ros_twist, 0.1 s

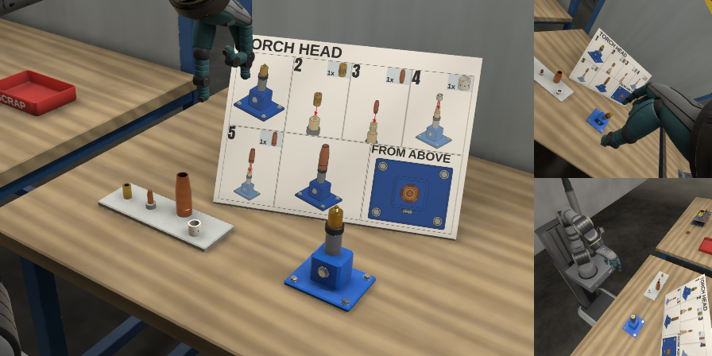R 405 -49 358, 0 0 -100, 100 0 0, 44, tips 13 0 105, 13 78 105, 5 37 62. Base. Camera -166 -500 660, 71 49 -51, 57 -82 2

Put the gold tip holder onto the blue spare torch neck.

twist: {linear: {x: 0.077, y: 0.190, z: -0.127}, angular: {x: -0.01, y: 0.00, z: 0.04}}
gripper: {position: 0.028}
thumb: {thumb_x: 0.000, thumb_y: 0.034, thumb_z: 0.002}
index: {index_x: 0.000, index_y: -0.040, index_z: 0.001}
middle: {middle_x: 0.000, middle_y: 0.000, middle_z: 0.000}
cmd_vel: {linear: {x: 0.000, y: 0.000}, angular: {z: 0.00}}
